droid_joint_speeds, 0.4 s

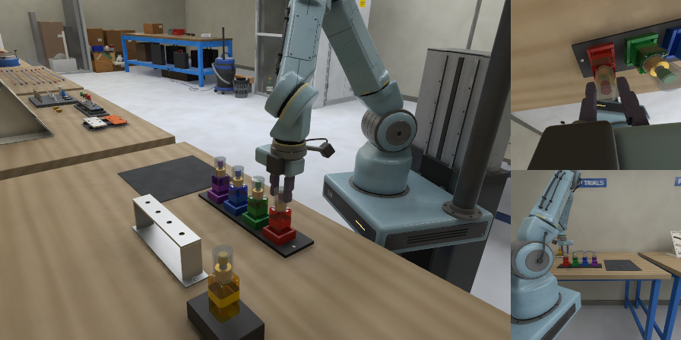R joints 7 29 49 121 -47 51 24, 416 207 115, 0 -1 -100, 43 -90 1, 28. Torso joints 518. Base. Camera 637 818 448, -23 -89 -40, -97 24 2

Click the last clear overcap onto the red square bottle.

[-0.02, 0.01, -0.02, 0.01, -0.01, -0.02, 0.02, 0.44, 0.000, 0.000, 0.000, 0.000]
